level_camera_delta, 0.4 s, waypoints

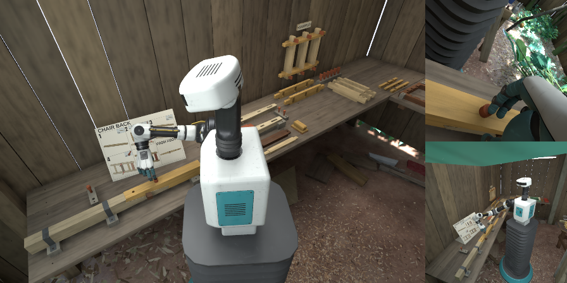R -347 898 813, 1 100 -2, 23 -2 -97, 28, tips 15 25 124, 24 67 124, 6 69 125, -10 40 66, -22 39 60. Base. Camera 1019, -4 65 76, 100 6 0

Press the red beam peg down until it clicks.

R502515500501500501503t500500500i501507503m500500500r500500500l501500500 B500500500
